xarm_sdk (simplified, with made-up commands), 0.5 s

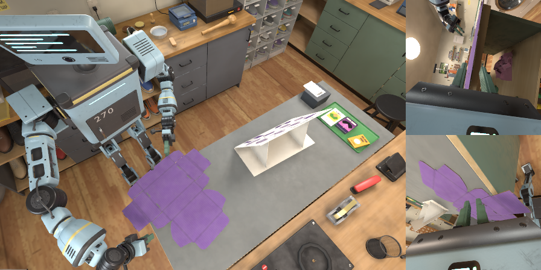R 596 -231 96, -7 62 -78, -60 -65 -47, 14. L 300 95 1, 74 -67 0, 1 1 -100, 30. Base. Camera 854 -182 1114, -38 38 -84, 70 71 1
right.set_servo_cartesian([596.1, -231.1, 95.6, -149.0, 24.8, -28.2])
right.set_gripper_position(107)
left.set_servo_cartesian([300.4, 94.7, 0.9, -90.3, 0.8, -132.2])
left.set_gripper_position(235)
base.move(0.0, 0.0, 0.0)

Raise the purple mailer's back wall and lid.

right.set_servo_cartesian([614.1, -244.2, 83.2, -157.8, 49.9, -65.2])
right.set_gripper_position(0)
left.set_servo_cartesian([327.9, 71.8, 0.5, -89.8, 0.3, -130.7])
left.set_gripper_position(0)
base.move(-0.1, -0.1, 0.0)
